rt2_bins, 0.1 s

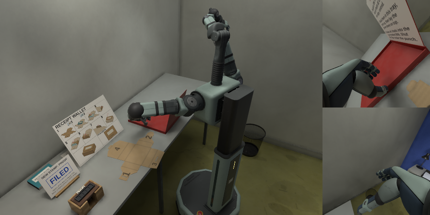R 391 -447 608, 49 -37 -79, -62 -79 -2, 81, tips 13 -10 103, 18 89 104, 3 90 105, -11 90 102. L 425 258 74, 9 -25 -96, -38 89 -27, 37, tips 13 -14 104, 18 -64 105, 4 -64 105, -10 -65 102. Base. Camera -648 988 1061, 65 -52 -56, -64 -77 -3

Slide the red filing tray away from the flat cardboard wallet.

0 128 128 128 128 128 128 0 128 128 128 128 128 128 128 128 128 128 128 128 128 128 127 128 128 128 139 128 128 128 128 128 128 128 128 128 128 128 128 128 128 128
